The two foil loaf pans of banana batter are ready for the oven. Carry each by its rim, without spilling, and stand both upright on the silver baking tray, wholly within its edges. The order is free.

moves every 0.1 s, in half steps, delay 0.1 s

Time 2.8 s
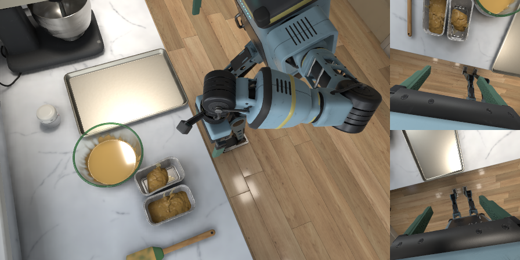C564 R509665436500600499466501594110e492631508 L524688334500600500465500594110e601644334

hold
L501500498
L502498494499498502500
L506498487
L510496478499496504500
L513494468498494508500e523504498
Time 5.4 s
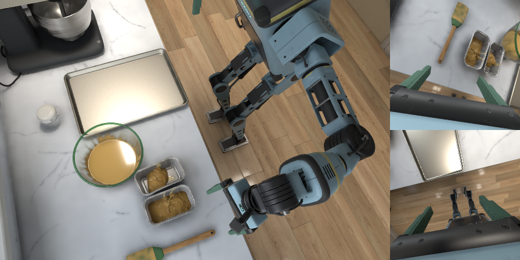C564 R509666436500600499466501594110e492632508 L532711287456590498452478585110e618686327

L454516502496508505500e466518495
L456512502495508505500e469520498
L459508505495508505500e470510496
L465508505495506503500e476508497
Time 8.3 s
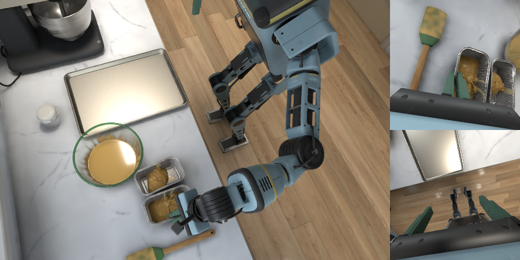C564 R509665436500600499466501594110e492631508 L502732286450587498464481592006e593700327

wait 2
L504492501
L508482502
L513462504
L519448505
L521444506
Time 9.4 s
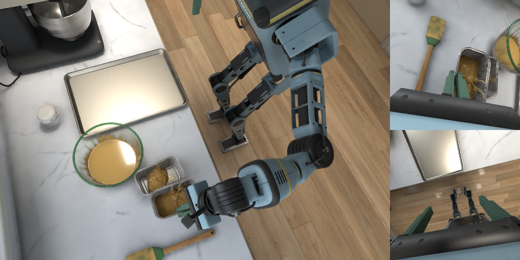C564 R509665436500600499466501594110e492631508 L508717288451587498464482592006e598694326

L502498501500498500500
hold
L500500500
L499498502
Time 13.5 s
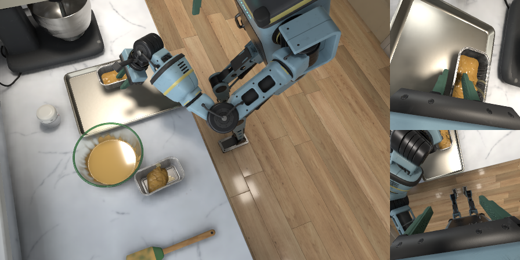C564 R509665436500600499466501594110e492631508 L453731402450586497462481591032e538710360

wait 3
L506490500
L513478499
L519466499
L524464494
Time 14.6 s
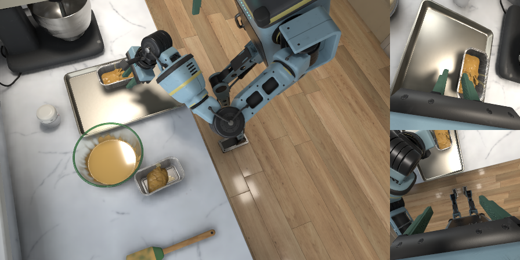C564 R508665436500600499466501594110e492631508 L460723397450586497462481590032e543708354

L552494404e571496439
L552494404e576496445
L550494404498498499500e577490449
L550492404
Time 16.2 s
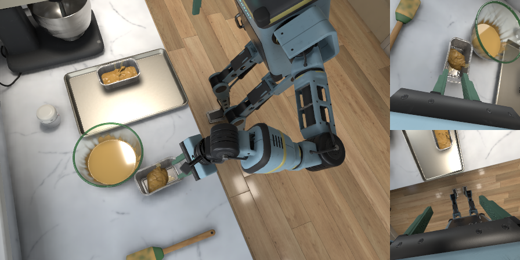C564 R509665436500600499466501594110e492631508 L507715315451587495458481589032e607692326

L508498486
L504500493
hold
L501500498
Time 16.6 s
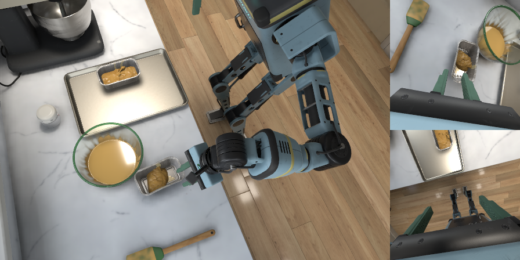C564 R509665436500600499466501594110e492631508 L508714312451587495458481589032e608691326

hold
hold
hold
L492506500
L484514498
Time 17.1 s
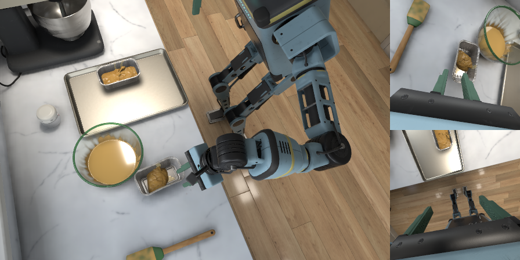C564 R509665436500600499466501594110e492631508 L508714311451587495458482589032e608691326

L471528492
L462538489
L455550489
L455554489500502500500
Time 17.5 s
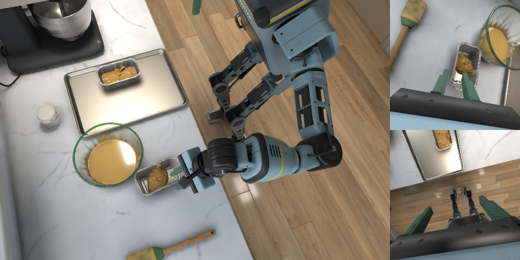C564 R509665436500600499466501594110e492631508 L502720310451587495458481589032e602695326

L464550494
L476540497
L484528498
L490516499
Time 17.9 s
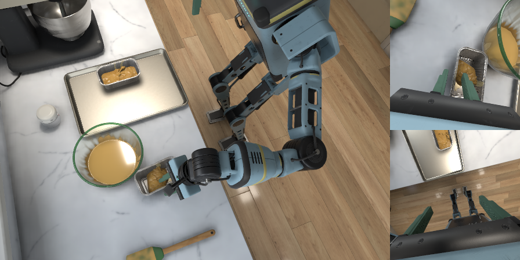C564 R509665436500600499466501594110e492631508 L494731308451587495459481589032e594701327

L496508499
hold
hold
L500500500500500500468
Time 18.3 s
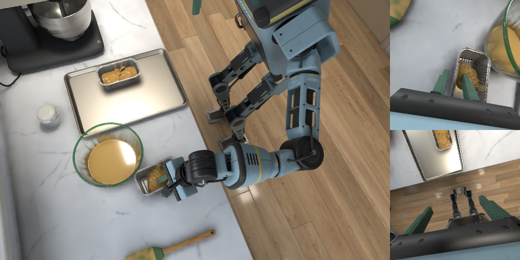C564 R509665436500600499466501594110e492631508 L493733308451587495459481589032e594702327

hold
hold
hold
hold
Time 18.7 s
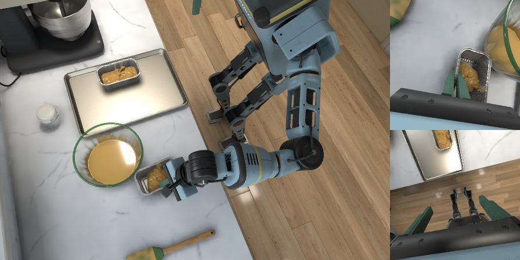C564 R509665436500600499466501594110e492631508 L493733308451587495459481589006e594702327

hold
L504492501
L512484503
L523470507
L533460509
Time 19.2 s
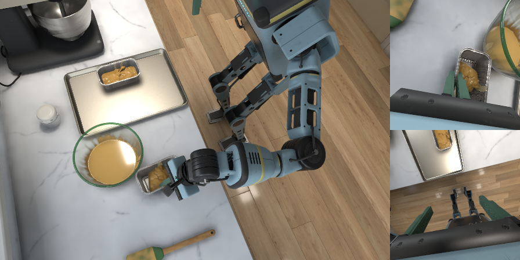C564 R508665436500600499466501594110e492631508 L496730309451587495459482589006e596700327

L538456511
L537458510500500500500
L527470508e526476497
L516482502e515484498
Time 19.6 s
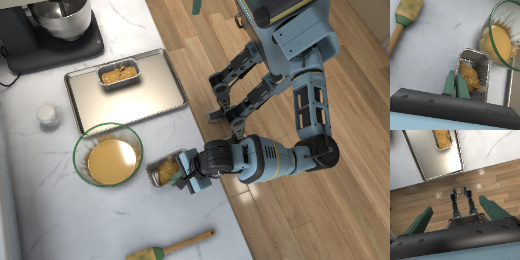C564 R509665436500600499466501594110e492631508 L503722311451587495458482589006e602696326

L506490500e511490499
L502496501e504494499
hold
hold
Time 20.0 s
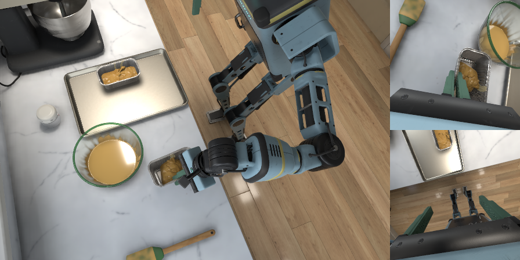C564 R509665436500600499466501594110e492631508 L504720311451587495459482589006e605694326

L508504508
L515506521
L518508547
L515508571
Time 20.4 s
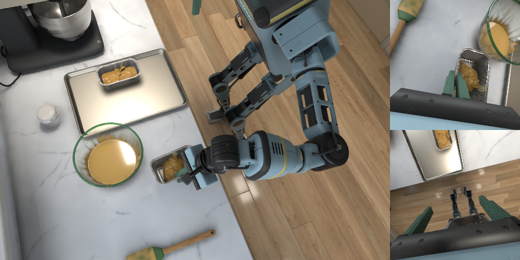C564 R509665436500600499466501594110e492631508 L506721314451587495458482589006e607693326

L504504588500502500500
L489500597
L474500599502502501500
L462498597
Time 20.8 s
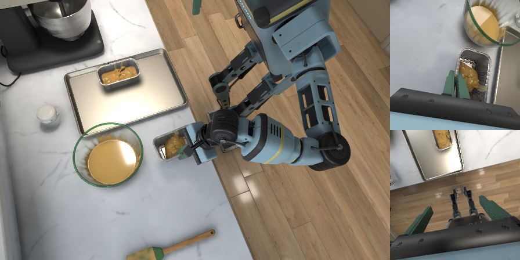C564 R509665436500600499466501594110e492631508 L506722334450587495459482589006e608693326

L453496593
L446496589500502500500
L439498585
L432498579
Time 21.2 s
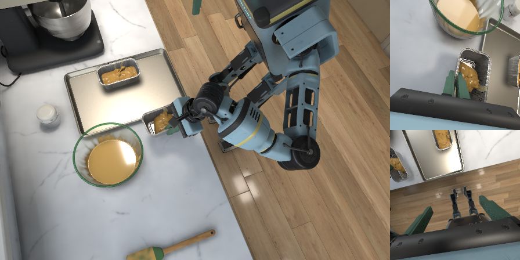C564 R509665436500600499466501594110e492631508 L495721354450587496460482590006e591701327

L427500573502502501500
L423504568
L417510560e411508542
L415516551499502502500
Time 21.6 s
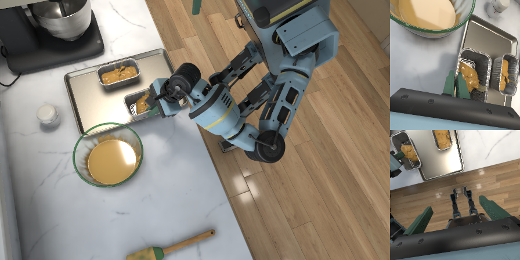C564 R509665436500600499466501594110e492631508 L478722369451587497461481590006e569707335

L427524538
L445532524
L468532512
L489530503
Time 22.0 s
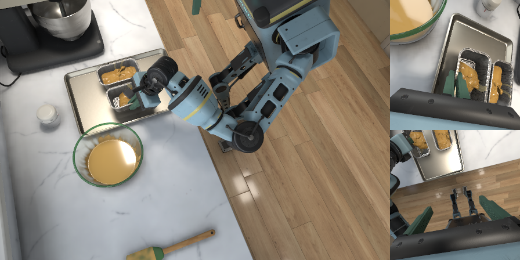C564 R508665436500600499466501594110e492631508 L463728377450587497462481590006e554709344

L498524499
L501518498
hold
hold
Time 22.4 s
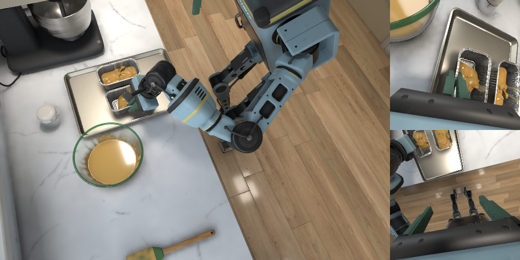C564 R509665436500600499466501594110e492631508 L463732377450586497462481590006e555711345

L500504500498500499526
hold
L500502500500500500500
hold
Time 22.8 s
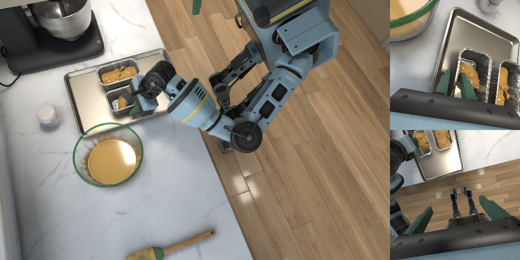C564 R508665436500600499466501594110e492631508 L463732377450587497462482590032e555711345

L502498501
L508488500
L515474500500500500540
L529448502500500500540
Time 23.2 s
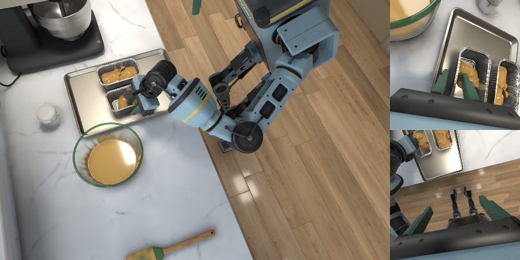C564 R508665436500600499466501594110e492631508 L465730377450587497462481590042e555710344

L543428504500500500540
L555418505500500500540e512462479
L564416510500500500539
L568422511
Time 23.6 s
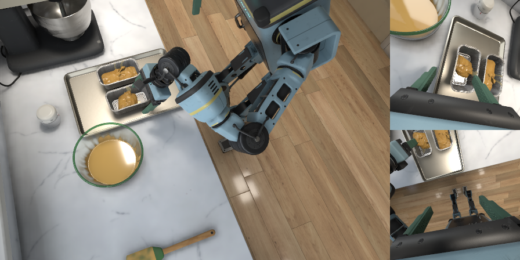C564 R509665436500600499466501594110e492631508 L474715378450586496462481590092e557705341

L563436512e516462480
L549456510e516456482
L533474507e512468487
L515488504
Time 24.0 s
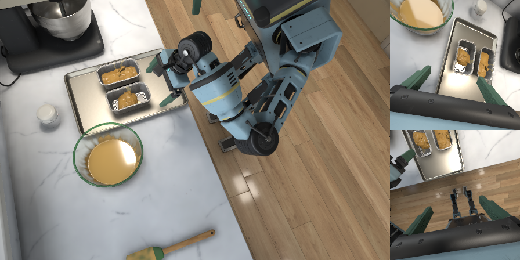C564 R509665436500600499466501594110e492631508 L487702381449586496462481590110e561696336

hold
hold
hold
hold
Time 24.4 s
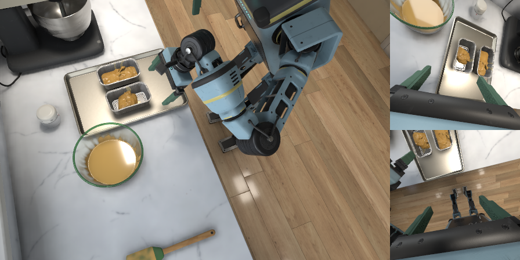C564 R509665436500600499466501594110e492631508 L488702381450586497462481590110e561695336

hold
hold
hold
hold
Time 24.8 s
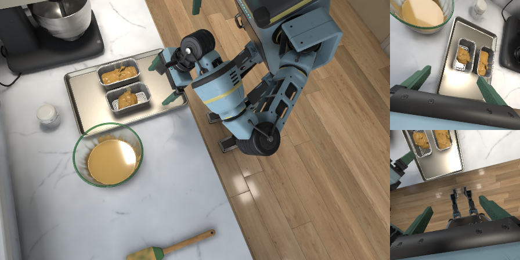C564 R509665436500600499466501594110e492631508 L488702381450586497462481590110e561695336

done
